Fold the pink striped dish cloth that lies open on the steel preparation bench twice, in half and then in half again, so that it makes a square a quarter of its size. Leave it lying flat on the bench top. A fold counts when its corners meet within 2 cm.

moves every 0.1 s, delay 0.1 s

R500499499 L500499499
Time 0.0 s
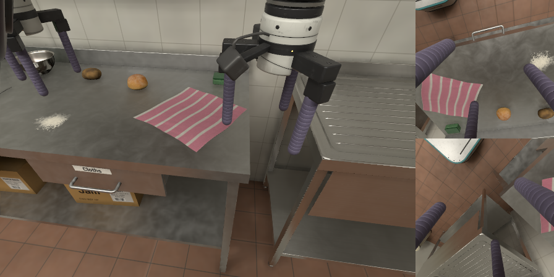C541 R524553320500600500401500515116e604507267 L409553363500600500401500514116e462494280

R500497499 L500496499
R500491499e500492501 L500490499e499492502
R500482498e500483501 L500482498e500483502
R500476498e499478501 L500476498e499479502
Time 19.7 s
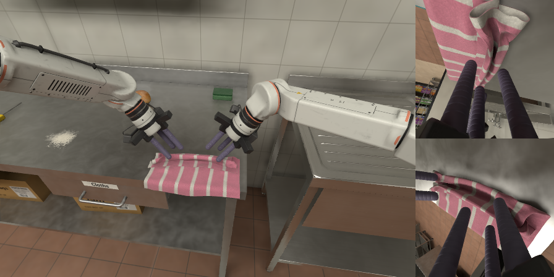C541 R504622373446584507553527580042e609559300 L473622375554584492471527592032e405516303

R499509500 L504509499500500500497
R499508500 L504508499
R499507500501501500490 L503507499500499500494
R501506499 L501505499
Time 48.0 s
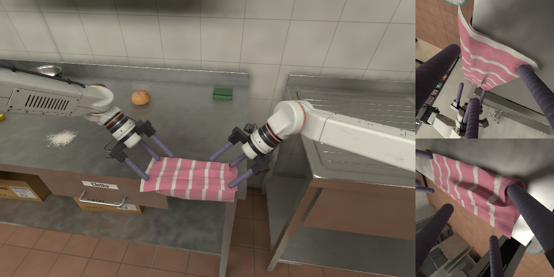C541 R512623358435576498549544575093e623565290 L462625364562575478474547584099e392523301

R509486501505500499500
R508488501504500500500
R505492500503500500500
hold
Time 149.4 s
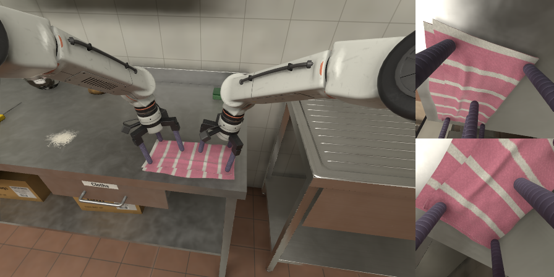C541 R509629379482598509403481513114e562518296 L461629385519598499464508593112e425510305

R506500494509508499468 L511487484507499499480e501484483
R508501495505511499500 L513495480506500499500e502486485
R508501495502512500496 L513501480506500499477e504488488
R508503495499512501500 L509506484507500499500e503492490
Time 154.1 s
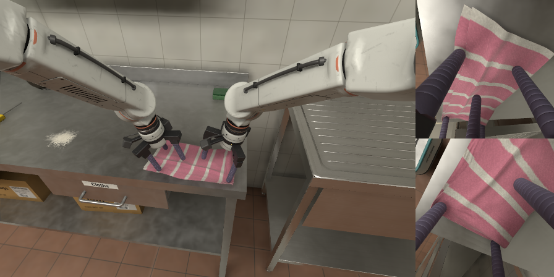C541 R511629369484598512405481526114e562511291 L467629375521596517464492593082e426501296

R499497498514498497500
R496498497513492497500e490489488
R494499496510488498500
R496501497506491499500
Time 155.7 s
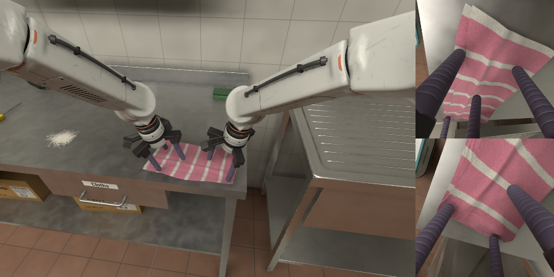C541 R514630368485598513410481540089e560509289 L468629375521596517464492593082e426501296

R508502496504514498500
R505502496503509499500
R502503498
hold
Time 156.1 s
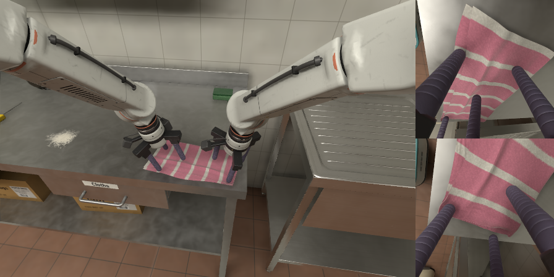C541 R516630367488598518417480552089e556506285 L468629375521596517464492593082e426502296

hold
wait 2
R500500501506497496516 L500494501500499500500
R498497503511494493523 L500486504498497501497
R494496503512490493500 L500487510494492504500
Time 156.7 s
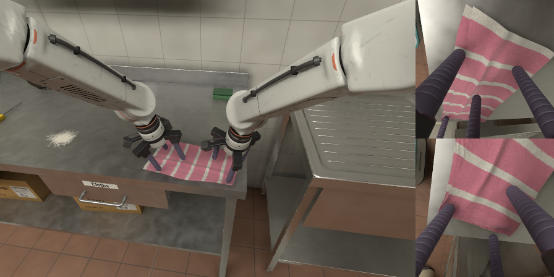C541 R515629367491597522414481548094e551504282 L467627375521596516463492593082e427501295

R491499502509485495510 L501494515491487507495
R491502503504482499500 L503500518490486508500
R491504502499481501500 L503501519490486508500
R493507501494485503500 L502501519489485508500
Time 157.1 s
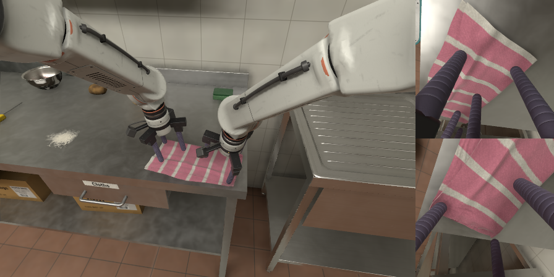C541 R512627369490595528405482526113e555504284 L468625382509599506447500585077e443505302

R495509500491490503500e531524526 L501500517490486508497
R497509500490495503500e524525524 L500500514492489507500
R499509500490498503500e515522520 L500500510494492505500
R500508499492499503500 L500499504497495502500
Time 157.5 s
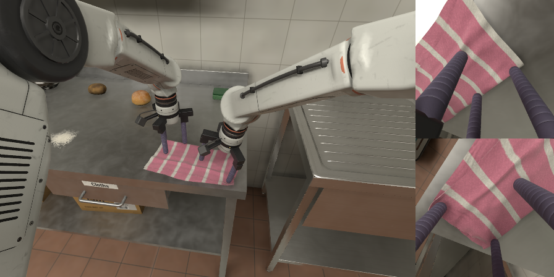C541 R509629368483598511403482516114e565513292 L468625389498600492431505572074e451515310

R500507499495500502500 L500499500
R500505499498500501500
hold
hold
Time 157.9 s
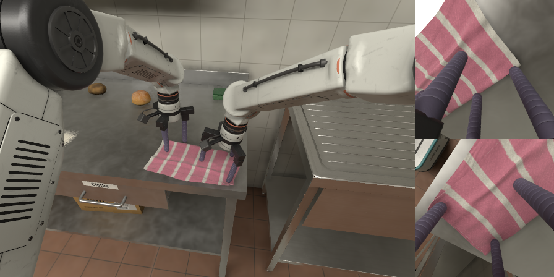C541 R510630369481598503403481517113e566516295 L468625390497599490429505570074e452515311

hold
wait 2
L499500501
hold
hold
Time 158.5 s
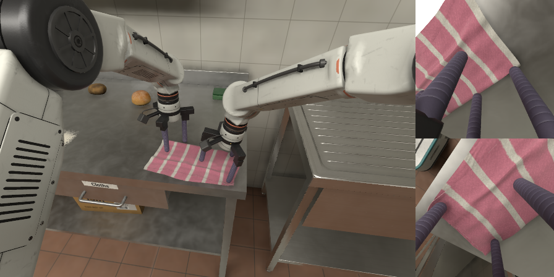C541 R510630369481598503403481517113e566516295 L468626390497599490429505570074e452516311

hold
R500501498507500500480
R501498497512500499460
R502500492511500499460
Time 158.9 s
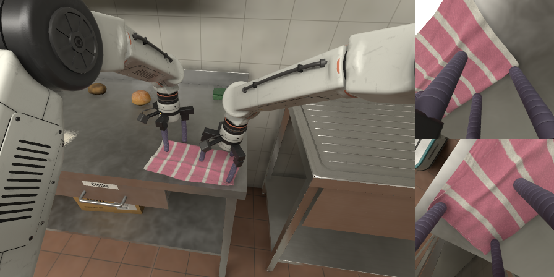C541 R510630368482598509403481516113e564512291 L468626390497599490429505570074e451516311

R504502488508500499460
R506503487506501499460
R507504485505502500460
R506504485503504500475
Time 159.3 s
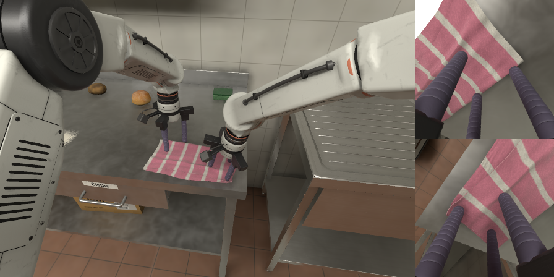C541 R512630363484597519403481515037e562506285 L468626390497599490429505570074e452516311

R506503486500505500505
R505505489493505502500
R504506494488505503522
R502506500490504503500
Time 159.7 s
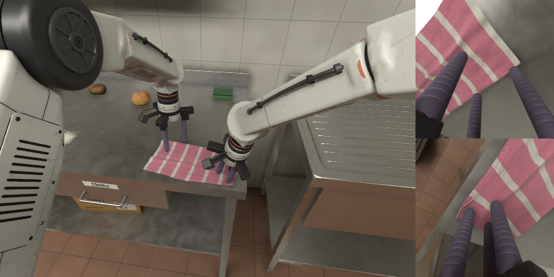C541 R514631359483597516405480523036e565506286 L468625391498600490429505570074e452516311

R500506502495501501519
R499505506498500500500 L500499499
R498505506499500500521
R497504509
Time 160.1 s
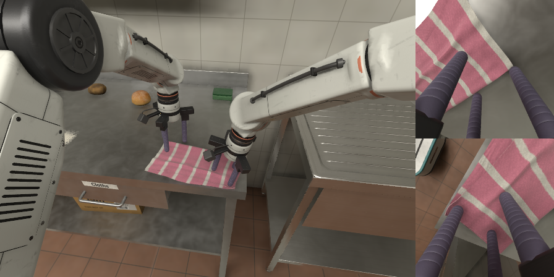C541 R513631361482598508406481527070e566509289 L468626391497600490429505570074e452516311

R497504509500499500519
R498504510
R498504509501500500513
R498503509
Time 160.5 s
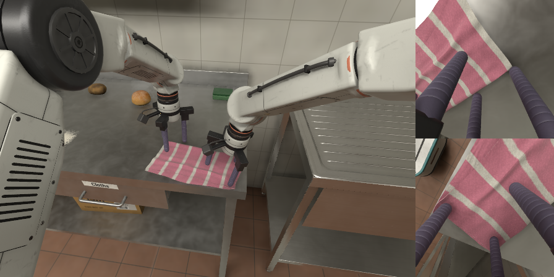C541 R512630365482598506406481527104e565512291 L468626391497599490429505570074e452516311

R498503508502500501504
R498503508502500501500
R498503506
R499504504501500500500
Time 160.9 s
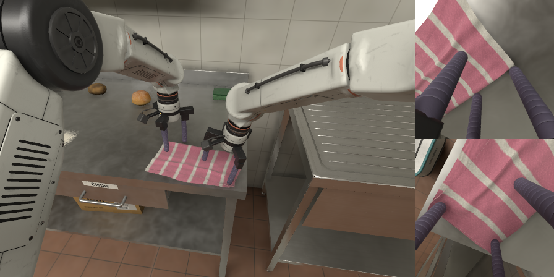C541 R511630368482598505406481527115e564514293 L468626391497599490429505570074e451516311

R499504501500500501500
R500504500
hold
hold
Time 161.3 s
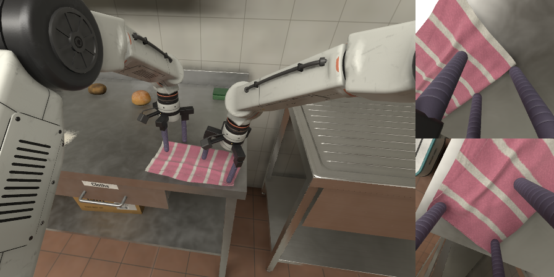C541 R511630369482598505406481527115e564515294 L468625391497599490429505570074e452516311

R500500500497500500500
R500497500493500500496
R500495501490503499500 L501500499
R500495503489507498487 L501501497499500501500
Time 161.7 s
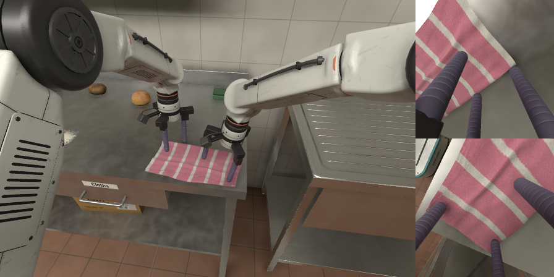C541 R511630369483598498406484529115e563517296 L468626390497599490429505570074e452516311

R500496505492511496500e488516512 L501501496498500501500
R500498506495514495491 L501502497498499500500
R501499507496514494500 L502502497498499500500
R501499508496514494491 L502503497498499501500
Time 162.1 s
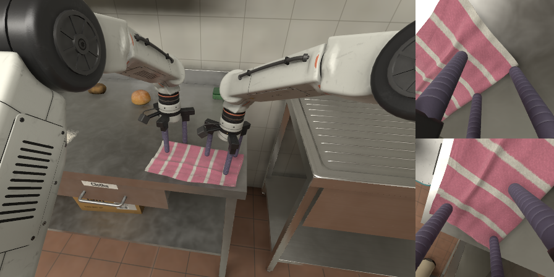C541 R511628372488599490412494547092e557522299 L468627389497599488428506569074e452517311

R501500508496515495500 L501503496498500501500
R501500507496514495493 L501503496498500500500
R502499506497513495500 L502502497498499500500
R501499505498511495500 L502502498
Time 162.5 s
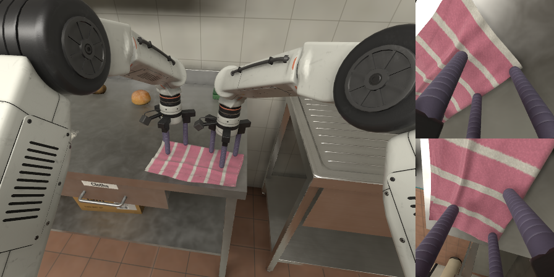C541 R512629376493599485424505565076e550526301 L469628388496599484428508569074e453519313

R501499503499506497500 L501500498
hold
hold
hold
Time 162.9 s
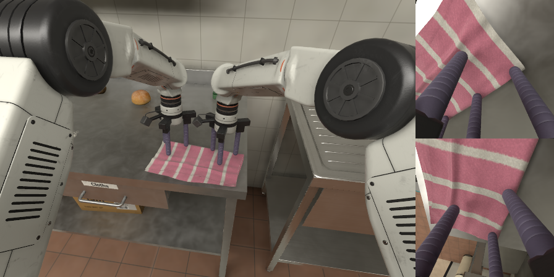C541 R512629377496599484430508571076e548527302 L469629388496599484427509568074e453519313

hold
hold
hold
L501499498
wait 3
R501502498 L501502499
R501505498 L501504499
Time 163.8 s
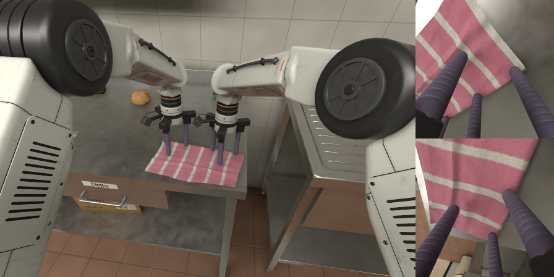C541 R512629377496599484430508571076e548527302 L469629388496599484427509568074e453519313

R501507499 L501506499
R500506499 L500506499
hold
hold
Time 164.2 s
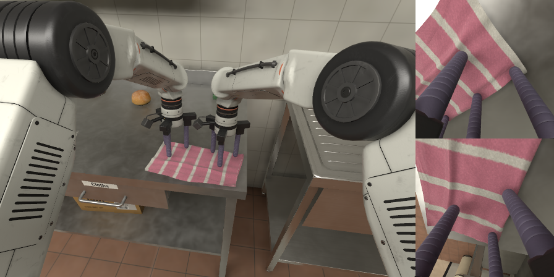C541 R512631378496599484430508571076e548528303 L469631389496599484428508568074e453520314

R500503500
R499503501499499500500 L499503499499499500500
R499503503499497500500 L497503500499498500500
R498503505499497501500 L496503501499497500500
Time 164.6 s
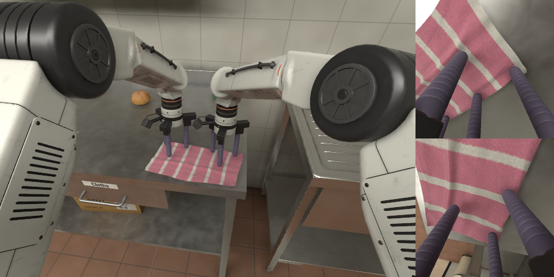C541 R512631379496599484428508569076e547530304 L469631389496599484427508567074e453520314

R496503507499496500500 L495503501499495500500
R495503508500495500500 L494503501499495500500
R494503509500495500500 L493503501499495500500
R494503510500495500500 L492503501499494500500
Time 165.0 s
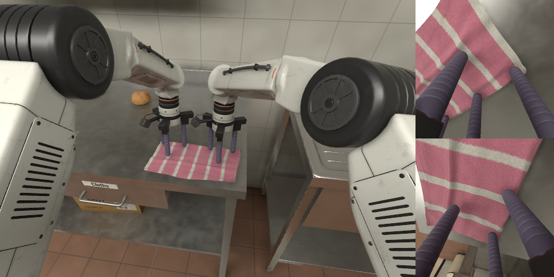C541 R510631383497599484424508565076e546535306 L467631390497599484422508562074e452521315

R494503510499494500500 L492503501499494500500
R495503510499494500500 L493503501500495500500
R495503508500495500500 L494503501500495500500
R496503506500496500500 L495503501499495500500
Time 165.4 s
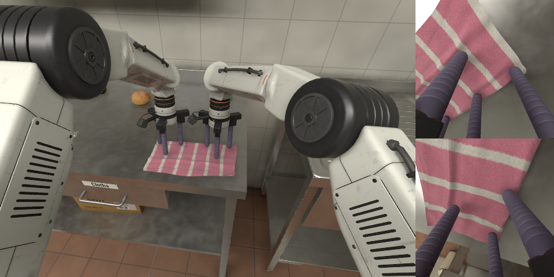C541 R508631388498599484419508558076e543542309 L464631391499599484417508556074e451521315

R496503505500496500500 L495503500499496500500
R497503504499497500500 L496503500499497500500
R498503501499498500500
R499502499 L499502499
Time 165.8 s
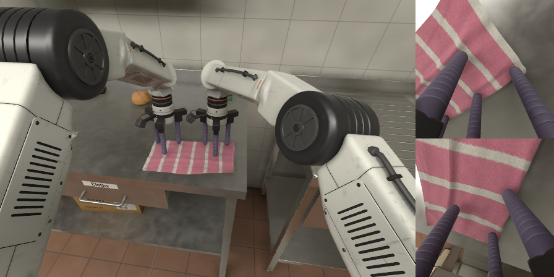C541 R506631390499599483417508555076e541547310 L462631392499599484415508552074e450522316

R500496498 L499497498
R500490498 L500490498
R500486498 L500485498
R501485497 L501484497
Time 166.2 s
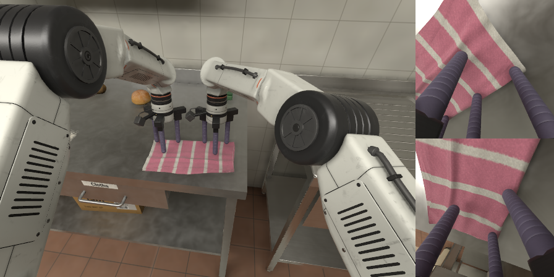C541 R506628389499599483417509554076e541545309 L462627391499599483415508552074e450520314

R501490497 L501490497
R501496498
hold
hold
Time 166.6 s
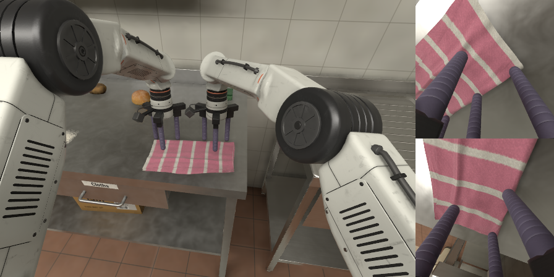C541 R506625390499599483417509555076e541545309 L462625391499599483415509552074e450519314

hold
hold
R501498497
R501499497
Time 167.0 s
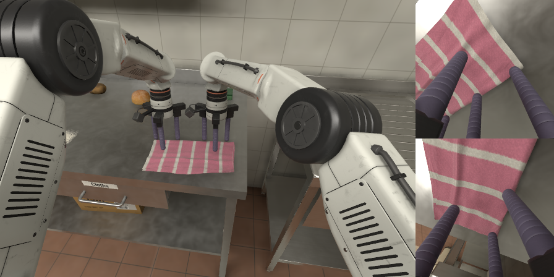C541 R506625389499599483417509554076e541545309 L462625391499599483415509552074e450519313

R501499497 L501499498
hold
hold
hold
R500497493501500500500 L501496503501503500500
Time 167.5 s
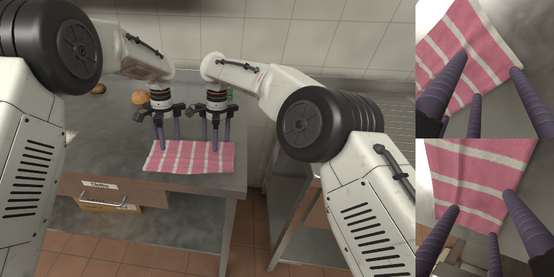C541 R506625389499599483417509554076e541544309 L462625391499599483415509552074e450519313

R500493487501500500496 L501493507501507500496
R499488481502500500500 L501489510502511499500
R498487476503500500495 L502487514502515498493
R496486473503500500500 L503486515502517499500
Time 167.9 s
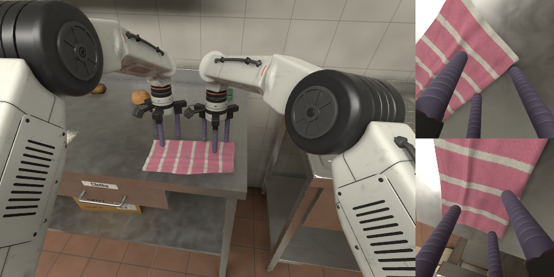C541 R505622383499599485417508555069e543531303 L463622395499599485423508563067e448521315

R494487474502500500497e504474485 L505487514503517499500
R492489476502500500500e502479487 L507489513503518498500
R490491478503501500500e499482487 L508492511503518498497
R487493480503501500500 L510494509503518498500
